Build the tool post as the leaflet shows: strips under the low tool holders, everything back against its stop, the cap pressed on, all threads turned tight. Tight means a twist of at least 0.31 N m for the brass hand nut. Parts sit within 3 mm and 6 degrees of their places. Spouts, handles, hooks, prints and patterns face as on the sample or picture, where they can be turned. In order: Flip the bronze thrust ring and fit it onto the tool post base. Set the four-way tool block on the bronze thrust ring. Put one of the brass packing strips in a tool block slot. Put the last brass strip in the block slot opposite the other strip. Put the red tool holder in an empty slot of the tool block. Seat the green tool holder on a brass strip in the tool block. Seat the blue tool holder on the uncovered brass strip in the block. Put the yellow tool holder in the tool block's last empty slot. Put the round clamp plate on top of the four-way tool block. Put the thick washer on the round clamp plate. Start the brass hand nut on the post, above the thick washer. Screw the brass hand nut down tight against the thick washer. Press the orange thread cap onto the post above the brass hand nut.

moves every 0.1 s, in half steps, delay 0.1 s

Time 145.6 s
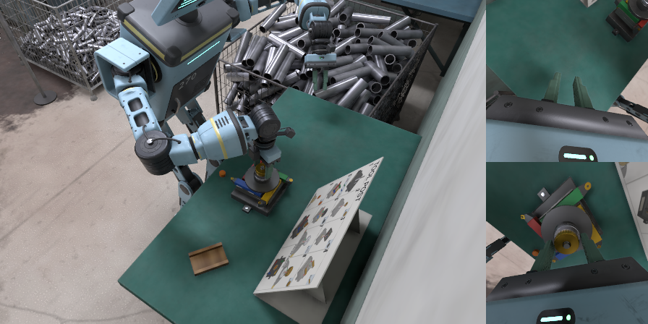C550 R514721429501600501562500421052e439678411 L572714520501576435400500498025e554665631

R500500500500390500500
R500500500500390500500
R500500500500390500500
R500500500502390501500e498490499
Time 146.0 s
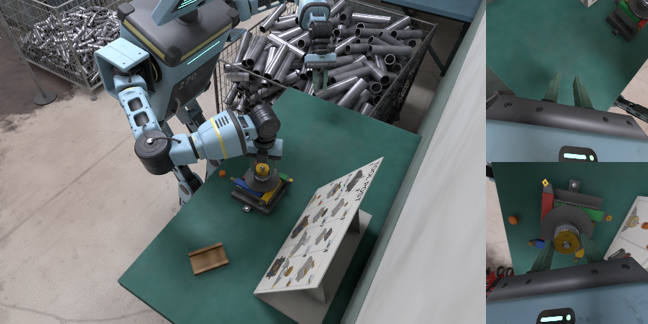C550 R514721429501600500600499493052e439678411 L572714520501576435400500498025e554665631

R501500498502390501500
R501500498500390500500
R499502502500388500500
R499500502500388500500
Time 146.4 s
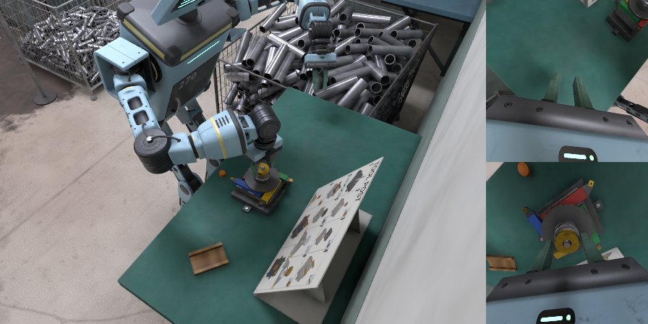C550 R514721429501600501572499569052e439676411 L572714520501576435400500498025e554665631

R500498500500390500500
R500500500500398500500
R500500500500436500500
R500500500500476500500
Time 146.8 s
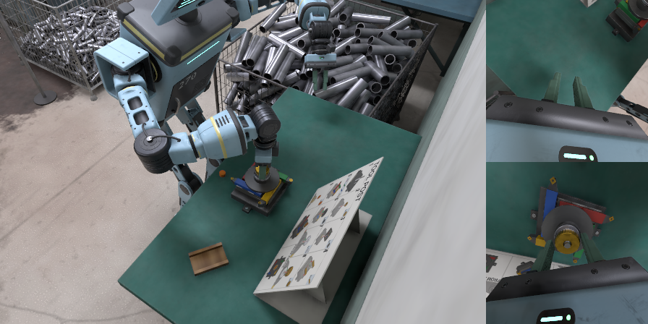C550 R514721429500600501500499600052e439676411 L572714520501576435400500498025e554665631

hold
hold
R500500500500502500460
R500500500500500500460
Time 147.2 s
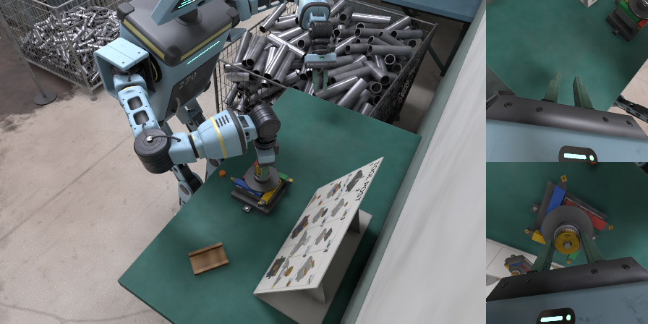C550 R514721429500600501489499599052e439676411 L572714520501576435400500498025e554665631

R500500500500500500460
R501500498500500500490
R501500498500508500490
R501500498500546500490
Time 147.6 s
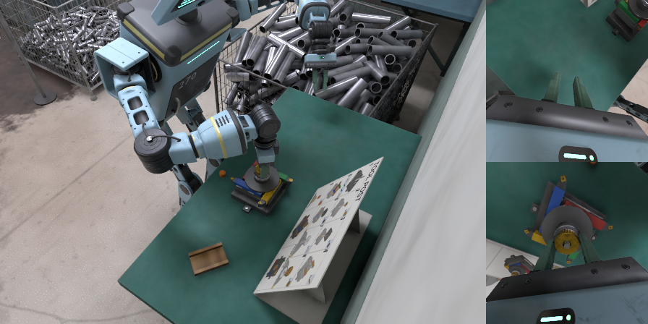C550 R514721429500600501489499599045e439676411 L572714520501576435400500498025e554665631

R501500498500588500500
R501500498500608500500
R501500498500612500500
R501500498500612500500e500496500
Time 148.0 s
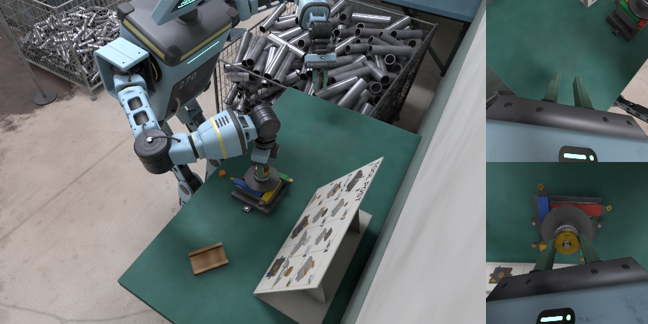C550 R514721429501600501542499591045e439677411 L572713520501576435400500498025e554665631

R501500498500612500500
R501500498500614500500
R501500498499614502500
R501500498499612502500
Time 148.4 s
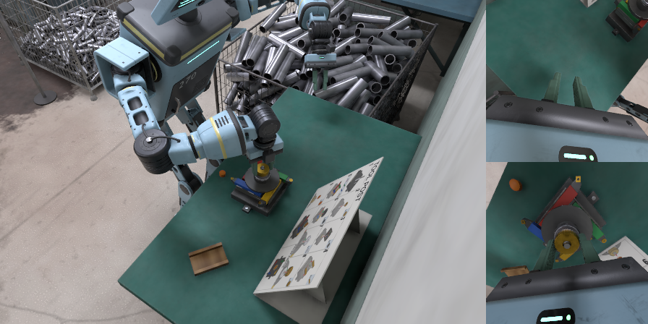C550 R514721429501600501595499530045e439677411 L572714520501576435400500498025e554665631

R501500498499612502500
R501500498499612502500
R501500498499612502500
R501500498499612502500e502496501
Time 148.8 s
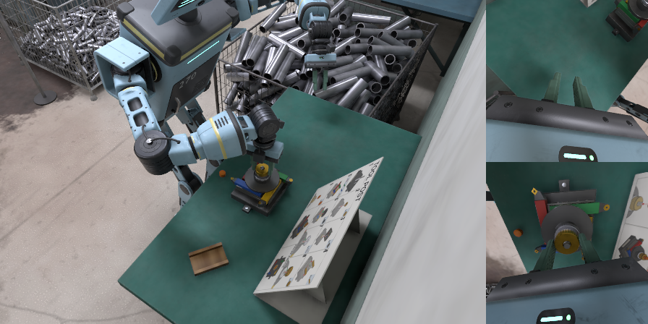C550 R513721429501600501586499450045e439678411 L572714520501576435400500498025e554665631

R501500498499612502500
R501500498499612502500
R501500498502612501500
R501500498502612501500
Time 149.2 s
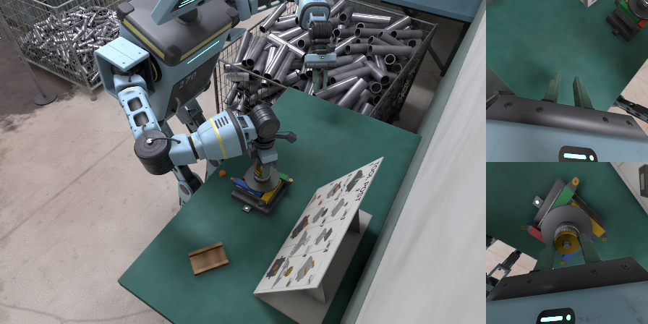C550 R513721429501600500521500402045e439678411 L572713520501576435400500498025e554665631

R501500498502612501500
R501500498502614501500
R501500498502614501500e500498500
R501500498500612500500
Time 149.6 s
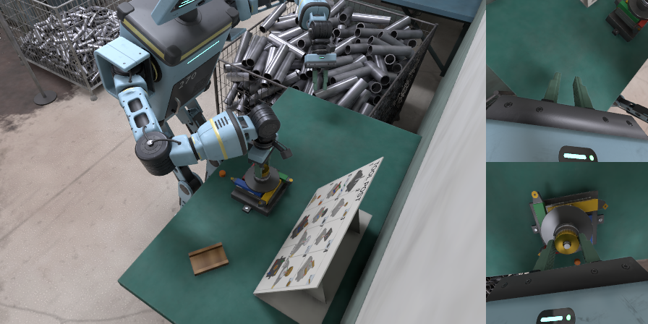C550 R513721429501600500441501419045e439679411 L572714520501576435400500498025e554665631

R501500498500612500500
R501500498500612500500
R501500498500612500500
R501500498500612500500
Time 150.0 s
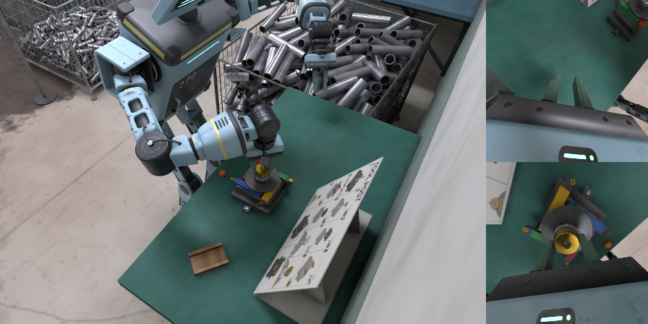C550 R513721429501600501401501489045e439680412 L572714520501576435400500498025e554665631

R501500498500612500500
R501500498500612500500
R501500498500604500510e500500500
R501500498500564500507
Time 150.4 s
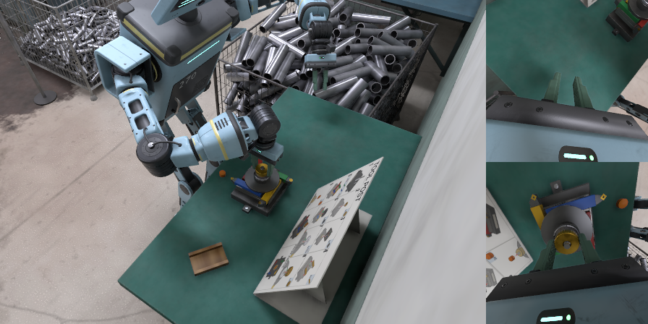C550 R513721429501600501426500567045e440682412 L572714520501576435400500498025e554665631

R500500500500522500500
hold
R500500500500492500500
R500500500500454500500
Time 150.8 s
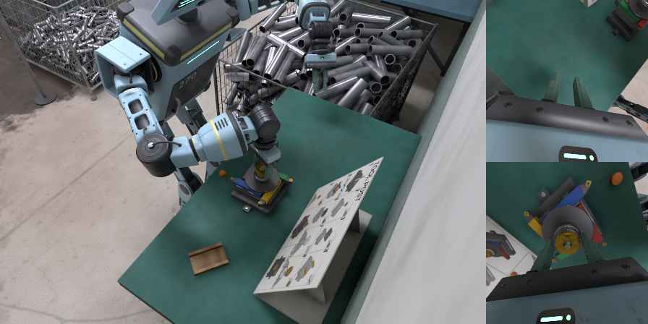C550 R514721429501600501448500585052e440681412 L572714520501576435400500498025e554665631

R500500500500412500500
R500500500500394500500
R500500500500390500500
R500500500500388500500
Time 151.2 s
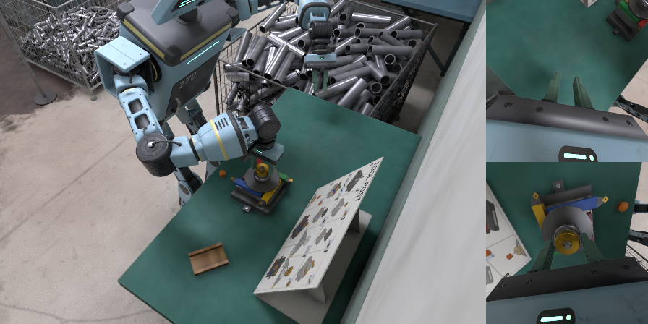C550 R514721429501600501416500555052e440681412 L572714520501576435400500498025e554665631

R500500500500390500500
R500500500500390500500
R500500500500390500500
R500500500500390500500
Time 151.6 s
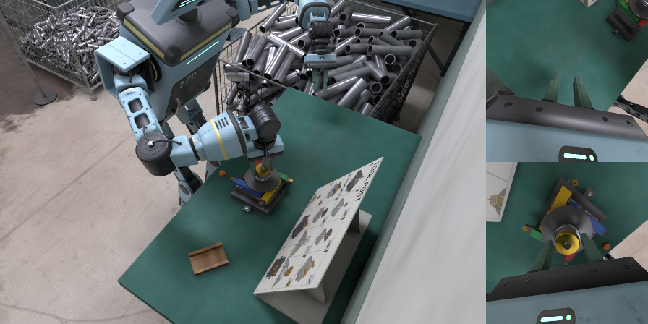C550 R514721429501600501406501465052e440680412 L572714520501576435400500498025e554665631

R500500500500388500500
R500500500500388500500
R500500500500390500500
R500500500502390501500
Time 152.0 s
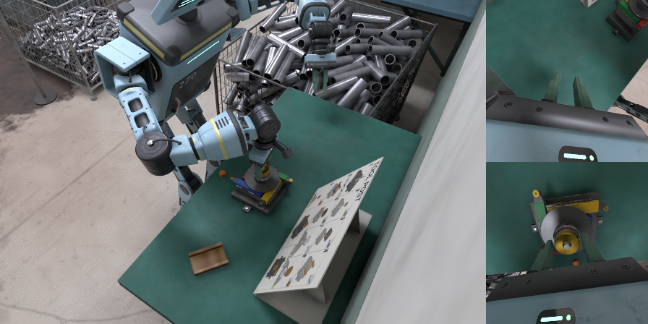C550 R514721429500600500463500407052e440679411 L572714520501576435400500498025e554665631

R500498500502390501500
R500498500501390498500
R500500500501388498500
R500500500500388500500
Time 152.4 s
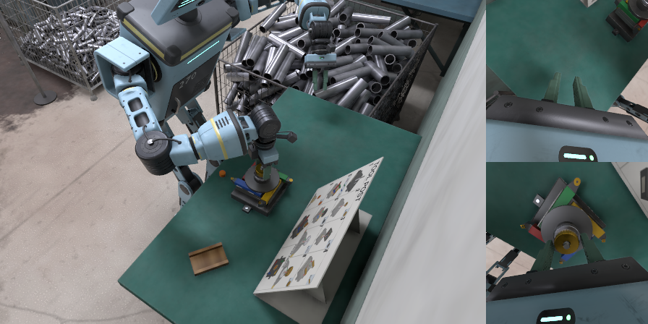C550 R514721429501600501544500410052e439679411 L572714520501576435400500498025e554665631

R500500500500390500500e501490498
R500500500500390500500
R500500500500390500500
R500498500500390500500
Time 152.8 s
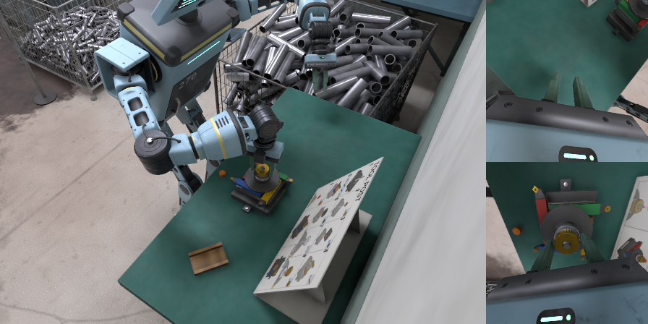C550 R514721429501600501596500472052e439677411 L572714520501576435400500498025e554665631

R500502500500390500500
R500502500500390500500
R500500500500388500500
R500500500500388500500
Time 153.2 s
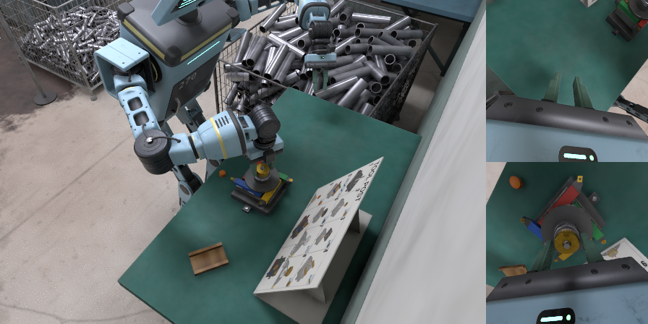C550 R514721429501600501585499552052e439677411 L572713520501576435400500498025e554665631

R500500500500390500500
R500500500500390500500
R500500500500398500500
R500500500500436500500
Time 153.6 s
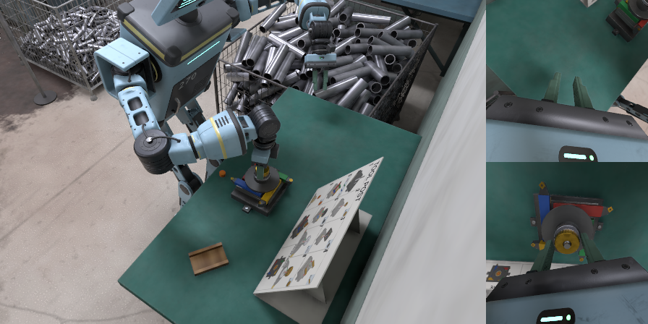C550 R514721429501600501519499598052e439677411 L572714520501576435400500498025e554665631

R500500500500476500500
hold
hold
hold
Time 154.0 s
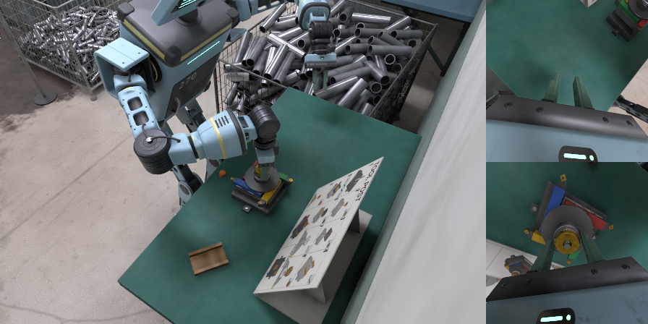C550 R514721429501600501490499599052e439677411 L572714520501576435400500498025e554665631

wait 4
R499500502500500500460
R499500502500500500460
R500500500500500500460
R500500500500500500490
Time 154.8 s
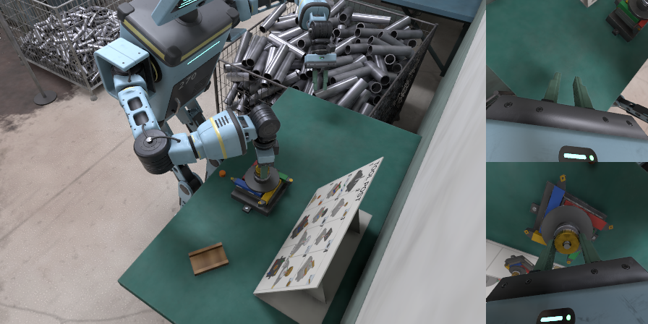C550 R514721429501600501490499599045e439677411 L572714520501576435400500498025e554665631

R500500500500526500490
R500500500500570500490e502494501
R500500500500600500500
R500500500500608500500
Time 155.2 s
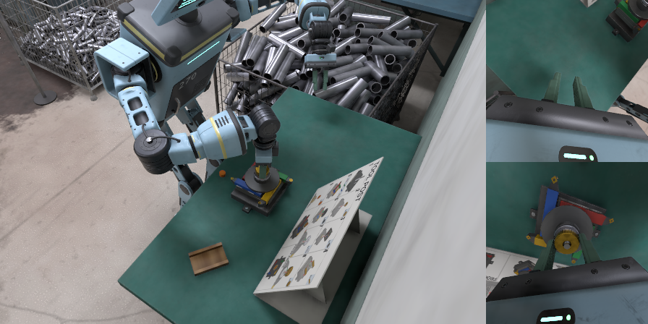C550 R514721429501600501514499599045e439676411 L572713520501576435400500498025e554665631

R500500500500610500500
R500500500500610500500
R500500500500610500500
R500500500500610500500
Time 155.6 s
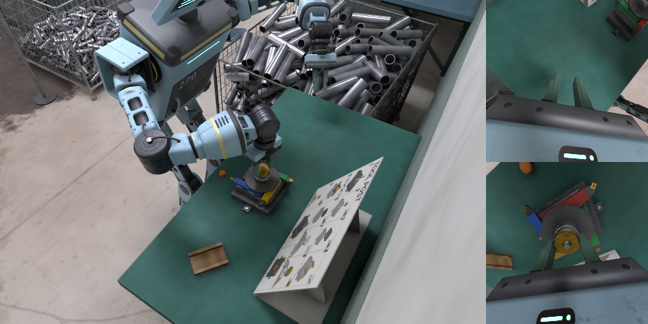C550 R514721429501600500582499557045e439677411 L572714520501576435400500498025e554665631

R502500501502610501500
R502500501502612501500e502498501
R502500501500612500500
R500500500500610500500
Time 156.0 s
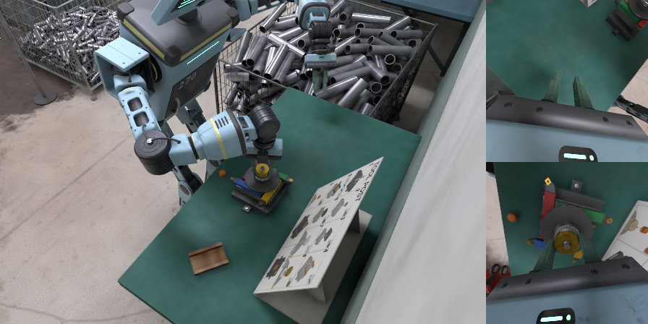C550 R514721429501600501597499478045e439678411 L572713520501576435400500498025e554665631

R502500501500610500500
R502500501500610500500
R502500501500610500500
R502500501500612500500
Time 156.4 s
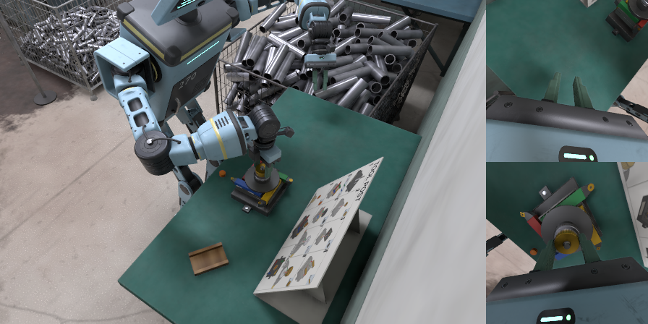C550 R513721429501600501549500413045e439678411 L572713520501576435400500498025e554665631

R502500501500612500500e500498500
R502500501500610500500
R502500501500610500500
R502500501500610500500
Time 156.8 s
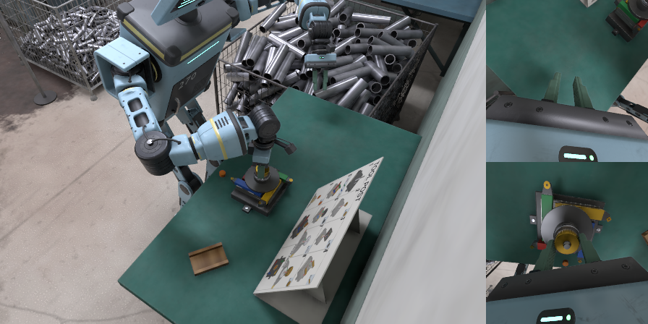C550 R513721429501600501469501405045e439679411 L572713520501576435400500498025e554665631

R502500501500610500500
R502500501500610500500
R502500501500610500500
R502500501500612500500e500500500
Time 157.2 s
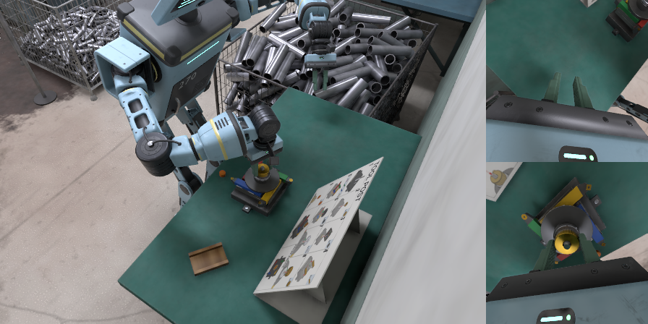C550 R513722429501600501409501459045e440680411 L572713520501576435400500498025e554665631

R502500501500612500500
R502500501500610500500
R502500501500610500500
R502500501500610500500
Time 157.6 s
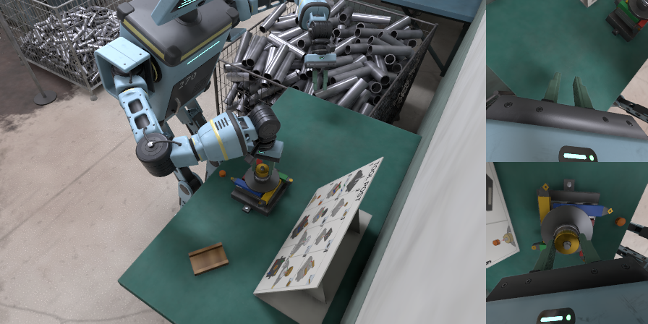C550 R514722429501600501408500540045e440681412 L572714520501576435400500498025e554665631

R502500501500586500510
R502500501500542500507
R500500500
hold
